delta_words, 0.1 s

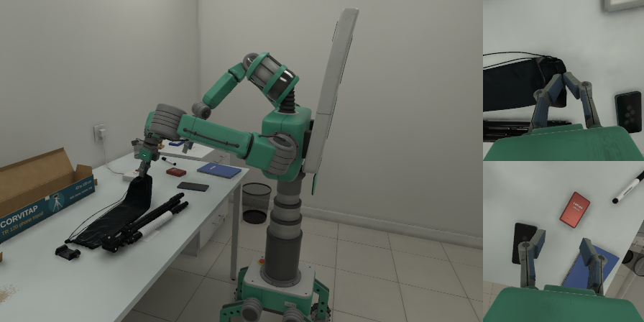R -254 480 1580, -33 94 7, 19 0 98, 60. L -411 530 1334, -30 95 9, 24 -2 97, 3. Base. Camera 638, 2 32 95, 100 -5 0

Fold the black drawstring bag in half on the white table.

R right 0 L left 9 up 25 near 41 tipaway 2 tipright 1 close 1 B500500500
